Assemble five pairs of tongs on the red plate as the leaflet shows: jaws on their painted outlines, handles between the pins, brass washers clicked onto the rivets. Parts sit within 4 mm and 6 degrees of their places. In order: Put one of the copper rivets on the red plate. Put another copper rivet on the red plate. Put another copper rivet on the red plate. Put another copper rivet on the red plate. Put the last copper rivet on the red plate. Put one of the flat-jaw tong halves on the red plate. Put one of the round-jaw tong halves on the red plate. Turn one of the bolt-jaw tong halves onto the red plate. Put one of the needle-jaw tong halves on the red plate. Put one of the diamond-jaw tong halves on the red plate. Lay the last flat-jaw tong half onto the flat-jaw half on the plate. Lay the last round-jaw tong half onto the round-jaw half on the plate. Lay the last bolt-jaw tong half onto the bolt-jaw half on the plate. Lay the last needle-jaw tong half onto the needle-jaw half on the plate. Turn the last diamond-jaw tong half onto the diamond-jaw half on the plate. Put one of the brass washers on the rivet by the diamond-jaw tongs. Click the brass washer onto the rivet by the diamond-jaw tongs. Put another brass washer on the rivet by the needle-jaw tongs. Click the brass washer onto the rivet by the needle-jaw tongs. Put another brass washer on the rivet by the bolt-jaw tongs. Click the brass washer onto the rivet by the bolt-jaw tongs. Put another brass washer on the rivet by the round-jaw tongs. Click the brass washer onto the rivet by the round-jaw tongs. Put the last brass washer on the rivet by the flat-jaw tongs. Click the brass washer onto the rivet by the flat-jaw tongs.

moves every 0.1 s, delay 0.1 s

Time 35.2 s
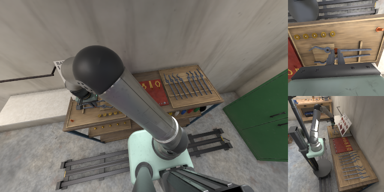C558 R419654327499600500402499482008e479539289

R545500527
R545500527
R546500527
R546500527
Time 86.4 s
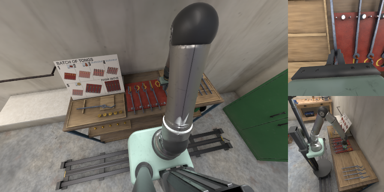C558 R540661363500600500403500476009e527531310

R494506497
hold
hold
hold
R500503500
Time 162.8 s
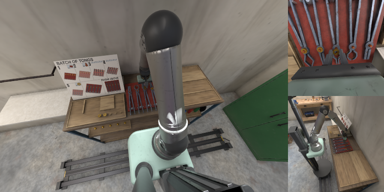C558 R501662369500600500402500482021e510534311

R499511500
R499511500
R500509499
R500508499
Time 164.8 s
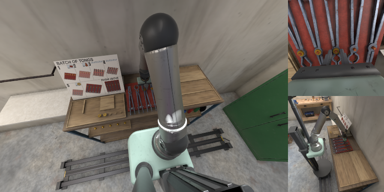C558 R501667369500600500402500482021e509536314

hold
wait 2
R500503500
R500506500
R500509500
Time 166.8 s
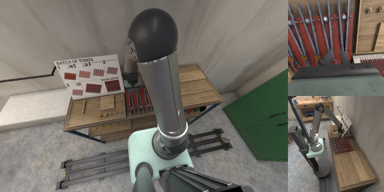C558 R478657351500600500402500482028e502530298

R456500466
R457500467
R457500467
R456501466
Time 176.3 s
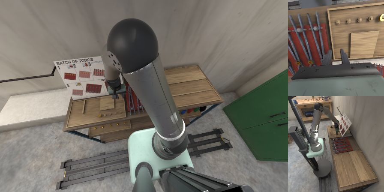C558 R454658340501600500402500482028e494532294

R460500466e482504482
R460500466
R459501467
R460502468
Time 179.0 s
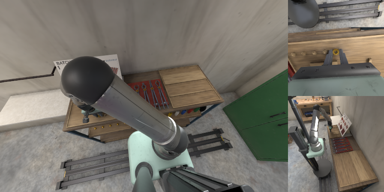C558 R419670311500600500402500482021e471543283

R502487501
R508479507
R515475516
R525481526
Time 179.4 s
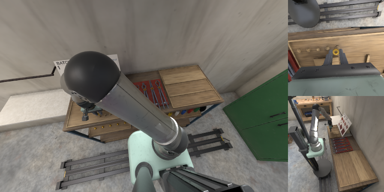C558 R421663314500600500402500482021e475540283

R531491532
R534497535
R535499536
R535500536
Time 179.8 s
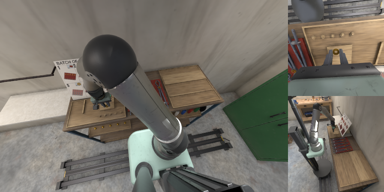C558 R435659328500600499402500482021e483535288

R535500535
R535500535
R534500536
R535501536
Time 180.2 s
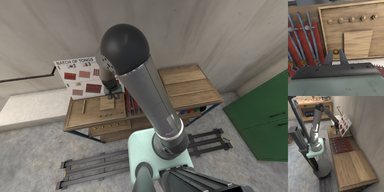C558 R451659344500600500402500482021e490534295

R535501535
R532502532
R528504529
R519507520
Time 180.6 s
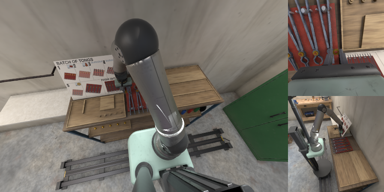C558 R465660358500600499402500482021e495535303

R511507511
R504504504
hold
hold
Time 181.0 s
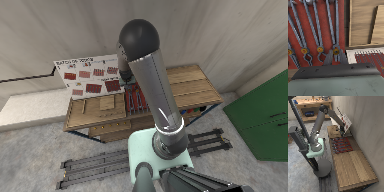C558 R470662363500600500402500482021e496537308

hold
R500506500
R499512499
R499512499
R500508500
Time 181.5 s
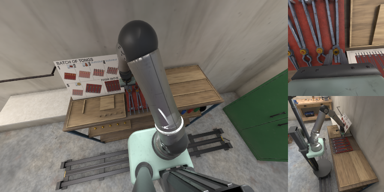C558 R470665363500600500402500482020e495538309

R500507500
R500506500
R500504500
R500502500
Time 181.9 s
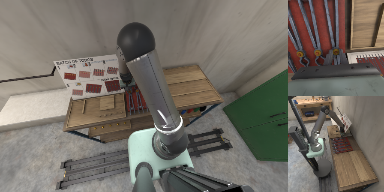C558 R470668363500600500402500482020e494540311

hold
hold
R500500500500500500510
R500500500500500500505
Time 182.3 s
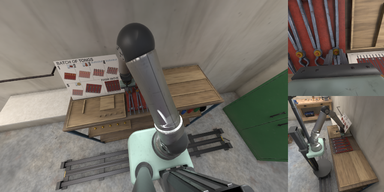C558 R470669363500600500402500482021e494540311

hold
hold
hold
R500497500
R500495500
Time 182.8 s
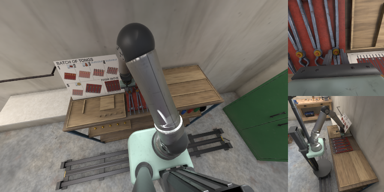C558 R470669363500600500402500482026e494540311

R500495500
hold
hold
R500500500500500500488
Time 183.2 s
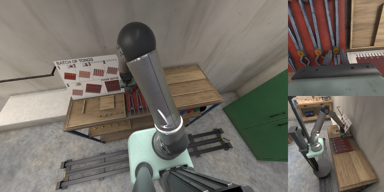C558 R470667363500600500402500482026e494539310

hold
hold
hold
R500501500
R500504500
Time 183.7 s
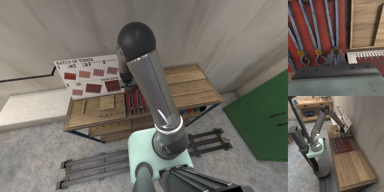C558 R470667363500600500402500482014e494539310

R500507500
R500508500
R500511500
R500511499
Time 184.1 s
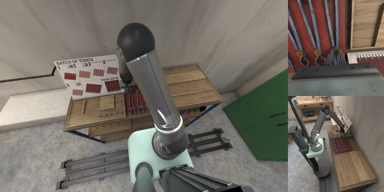C558 R469668363500600500402500482014e494540311

hold
hold
R500504499
R500496499500500500540
R500480499500500500540
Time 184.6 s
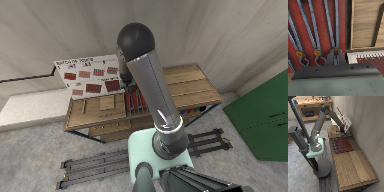C558 R470668363500600500402500482014e494540311

R501462500500500500540
R504454500500500500540
R508452500500500500540
R515453500500500500517
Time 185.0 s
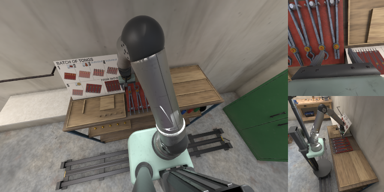C558 R470654362500600500402500482093e500533303

R522455499
R525456498
R526457498
R525460499
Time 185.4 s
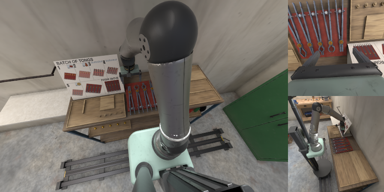C558 R479634362500600500402500482110e511526292

R522465499
R516475499
R510485500
R504494501
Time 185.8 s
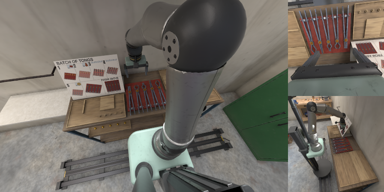C558 R488618361500600500402500482110e519522284

R501499500
hold
R500500500
hold
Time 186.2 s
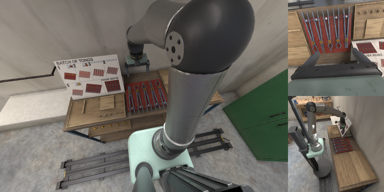C558 R490617361500600500402500482110e520522284

hold
hold
hold
hold
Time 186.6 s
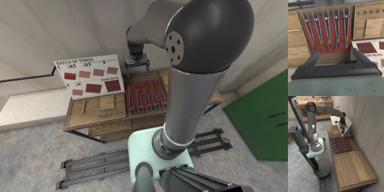C558 R490616361500600500402500482110e520522284

hold
hold
hold
hold
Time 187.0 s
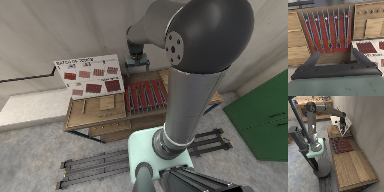C558 R490616361500600500402500482110e520522284

done
